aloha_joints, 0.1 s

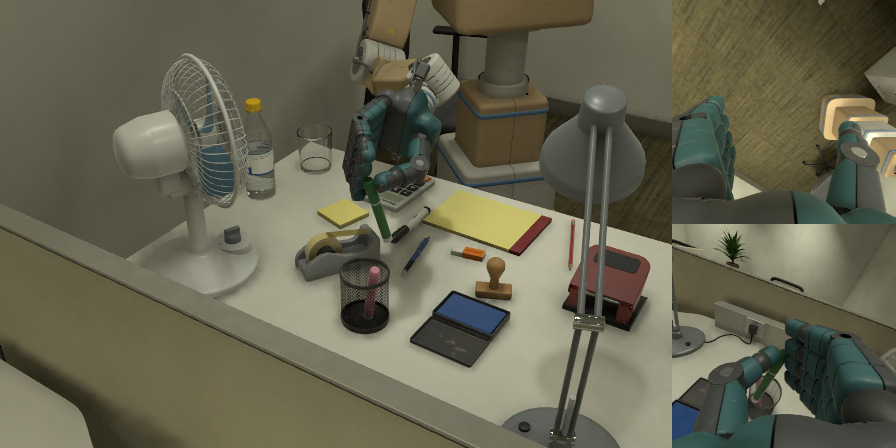R joints 20 22 92 -34 -54 127, 705 -491 258, 79 -58 -21, -53 -81 27, 5, tips 0 -19 180, 43 12 183, 14 12 183, -14 12 183, -43 12 183. L joints -57 145 42 -11 81 -132, 466 700 420, 3 0 -100, 0 -100 0, 156, tips 0 97 180, 43 -93 183, 14 -93 183, -14 -93 183, -43 -93 183. Torso joints 535. Camera 1710 -717 815, -84 14 -53, 18 98 -3
[-0.998, 2.536, 0.734, -0.196, 1.407, -2.296, 1.00, 0.000, 0.097, 0.180, 0.043, -0.093, 0.183, 0.014, -0.093, 0.183, -0.014, -0.093, 0.183, -0.043, -0.093, 0.183, 0.346, 0.384, 1.613, -0.590, -0.934, 2.224, 0.03, 0.000, -0.019, 0.180, 0.043, 0.012, 0.183, 0.014, 0.012, 0.183, -0.014, 0.012, 0.183, -0.043, 0.012, 0.183, 0.535]

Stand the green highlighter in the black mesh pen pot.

[-1.000, 2.536, 0.733, -0.195, 1.407, -2.297, 1.00, 0.000, 0.097, 0.180, 0.043, -0.093, 0.183, 0.014, -0.093, 0.183, -0.014, -0.093, 0.183, -0.043, -0.093, 0.183, 0.328, 0.390, 1.585, -0.656, -0.859, 2.256, 0.00, 0.000, -0.006, 0.175, 0.043, 0.006, 0.181, 0.014, 0.007, 0.182, -0.014, 0.007, 0.182, -0.043, 0.007, 0.182, 0.535]
